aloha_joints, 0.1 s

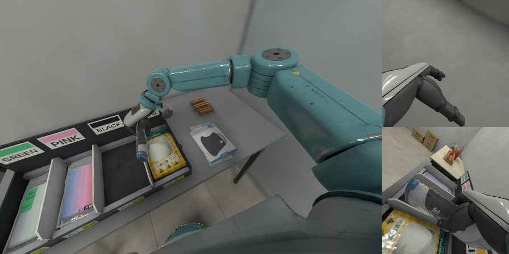R joints 100 19 -100 88 106 -46 -21, 472 41 176, -1 -1 -100, 11 99 -1, 0, tips 15 35 124, 22 50 125, 4 49 125. L joints 140 62 -24 134 69 -115 136, 207 299 752, 83 -50 24, -45 -86 -24, 96, tips 15 12 123, 21 -106 124, 4 -106 125. Torso joints 340. Base. Head -20 48. Camera 131 -27 554, 63 -23 -74, -34 -94 0
[2.445, 1.079, -0.411, 2.341, 1.199, -2.012, 2.369, 1.00, 0.015, 0.012, 0.123, 0.021, -0.106, 0.124, 0.004, -0.106, 0.125, 1.737, 0.323, -1.747, 1.534, 1.858, -0.810, -0.362, 0.00, 0.015, 0.035, 0.124, 0.022, 0.050, 0.125, 0.004, 0.049, 0.125, 0.340, 0.000, 0.000, 0.000, -0.349, 0.838]

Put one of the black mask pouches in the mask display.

[2.441, 1.082, -0.409, 2.343, 1.201, -2.010, 2.370, 1.00, 0.015, 0.012, 0.123, 0.021, -0.106, 0.124, 0.004, -0.106, 0.125, 1.701, 0.135, -1.705, 1.364, 1.908, -0.855, -0.471, 0.00, 0.015, 0.037, 0.125, 0.021, 0.049, 0.124, 0.004, 0.049, 0.125, 0.340, 0.000, 0.000, 0.000, -0.347, 0.839]
